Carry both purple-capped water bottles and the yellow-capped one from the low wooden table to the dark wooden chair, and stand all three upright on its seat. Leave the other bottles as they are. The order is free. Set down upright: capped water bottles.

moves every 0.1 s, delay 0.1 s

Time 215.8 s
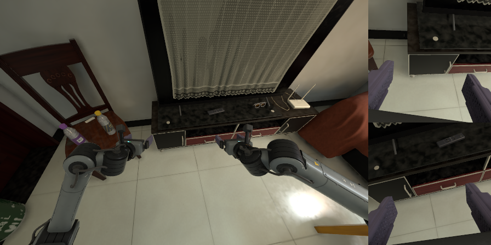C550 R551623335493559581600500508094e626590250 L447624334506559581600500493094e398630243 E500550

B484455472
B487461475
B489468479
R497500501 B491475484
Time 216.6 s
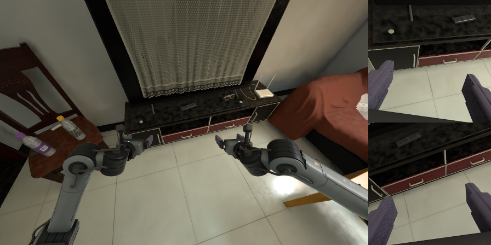C550 R551624334494559581600500508094e626590250 L447624334506559581600499493094e398630243 E500550

B508491487
B513484478
B518478468
B523472460
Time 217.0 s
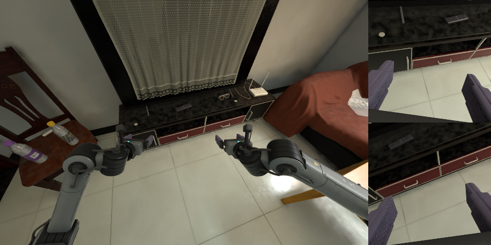C550 R551624334494559581600500508094e627590250 L447624334506559581600500493094e399630243 E500550

B527466453
B530462447
B532458440
B535453435
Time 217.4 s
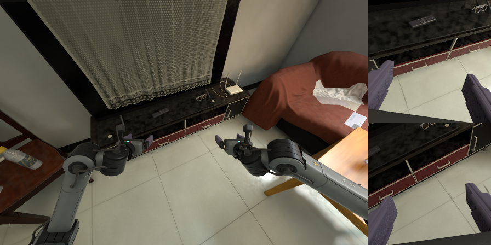C550 R551624335493559581600501508094e627590250 L447623334506559581600500493094e399630243 E500550

B538450430
B540448427
B541446424
B541444423
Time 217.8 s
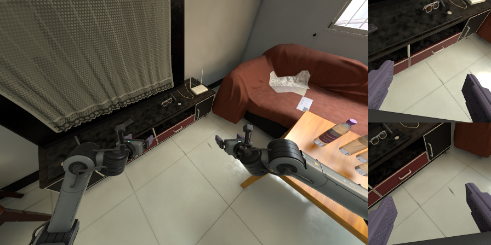C550 R551623335493559581600500508094e627590250 L447623334506559581600500493094e399630243 E500550

B542443422
B542444422
B541446424
B539448427
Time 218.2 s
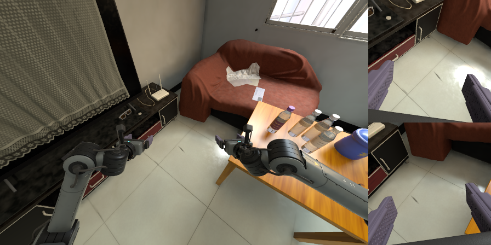C550 R551623335494559581600500508094e626590249 L447624334506559581600500493094e399630243 E500550

B538450430
B536452433
B533456439
B530461445
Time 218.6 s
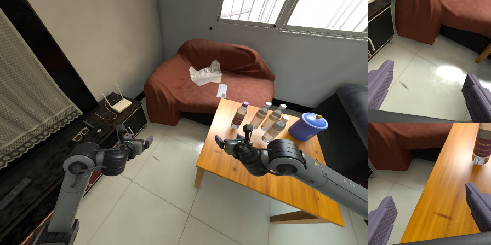C550 R551623335493559581600500508094e626590249 L447624334506559581600500493094e398630243 E500550

B527466451
B523472459
B519478467
B515483475
